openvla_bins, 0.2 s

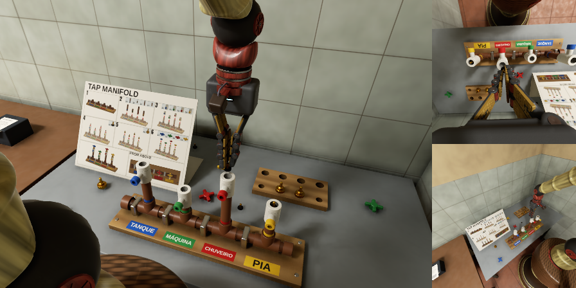R 28 29 607, -2 83 56, -95 -19 25, 4. Base. Camera 638, 2 -82 -57

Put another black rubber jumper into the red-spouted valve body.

128 131 126 128 128 128 0 128 128 128
